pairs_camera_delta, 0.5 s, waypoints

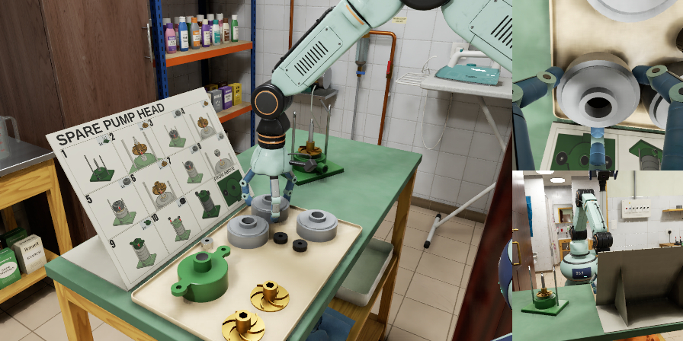R 33 79 942, -1 91 42, -79 25 -56, 83, tips 0 -49 146, 44 24 147, -43 24 146. Base. Camera 1296, 1 -91 -42

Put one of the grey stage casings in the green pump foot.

position x=+31 y=-139 z=+8 rotation rx=-0.5 ry=+8.4 rz=+3.7 grip=-15 thumb thumb_x=+0 thumb_y=+13 thumb_z=-2 index index_x=-17 index_y=-9 index_z=-3 middle middle_x=+18 middle_y=-10 middle_z=-4 | base forward=+0 left=+0 turn_left=+0.0
